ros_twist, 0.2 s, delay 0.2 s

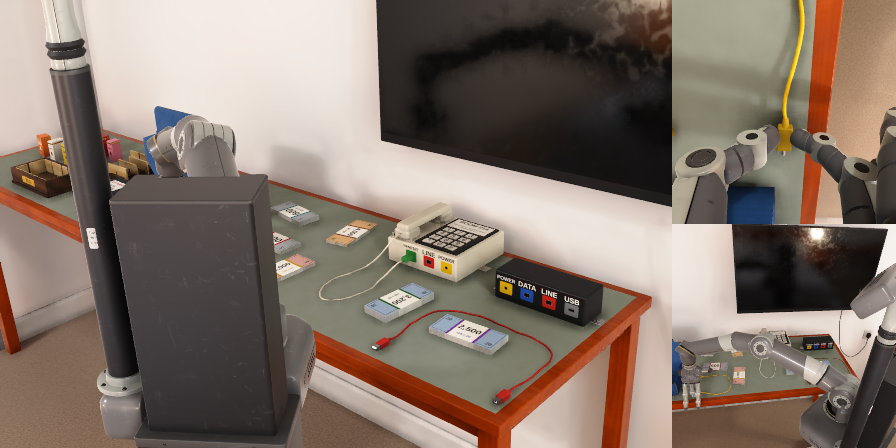R 732 335 34, 1 -1 -100, -78 62 -1, 9, tips 0 -16 175, 30 106 171, 0 16 177, -30 106 171. Base. Camera -1084 -354 905, 91 15 -40, 14 -99 -5

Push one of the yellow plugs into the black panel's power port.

twist: {linear: {x: -0.086, y: -0.045, z: 0.270}, angular: {x: 0.01, y: 0.02, z: -0.32}}
gripper: {position: 0.000}
thumb: {thumb_x: 0.000, thumb_y: 0.000, thumb_z: 0.000}
index: {index_x: 0.000, index_y: 0.000, index_z: 0.000}
middle: {middle_x: 0.000, middle_y: 0.000, middle_z: 0.000}
ring: {ring_x: 0.000, ring_y: 0.000, ring_z: 0.000}
cmd_vel: {linear: {x: 0.000, y: 0.000}, angular: {z: 0.00}}
